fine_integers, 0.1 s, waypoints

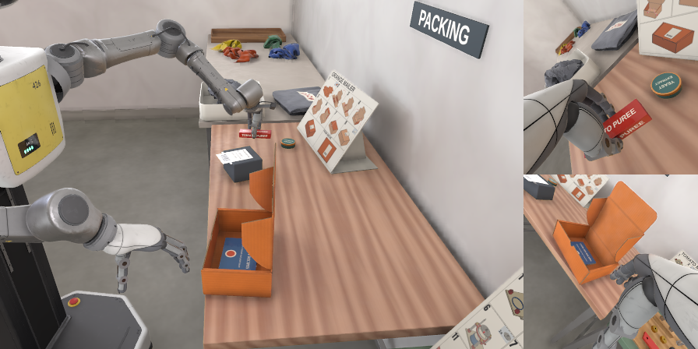R 522 -301 172, 7 5 -100, 81 57 9, 104, tips 9 -10 133, 25 113 135, 7 113 136, -12 113 132. L 615 600 79, -5 2 -100, 0 -100 -2, 30, tips 15 -27 134, 25 -73 135, 7 -74 135, -11 -74 131. Base. Camera 807 -876 756, -10 86 -51, 99 12 1
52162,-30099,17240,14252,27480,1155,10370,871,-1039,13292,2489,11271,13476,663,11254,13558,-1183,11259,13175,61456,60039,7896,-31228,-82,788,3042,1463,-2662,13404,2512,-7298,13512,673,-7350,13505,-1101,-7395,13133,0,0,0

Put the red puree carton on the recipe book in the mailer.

52181,-30121,17226,14415,27418,1143,10370,858,-948,13341,2482,11270,13486,658,11294,13555,-1177,11198,13169,60400,51861,11896,-30858,4145,731,1577,1538,-3909,13105,2445,-6613,13337,658,-6971,13395,-1094,-7173,13084,-1,-18,-4
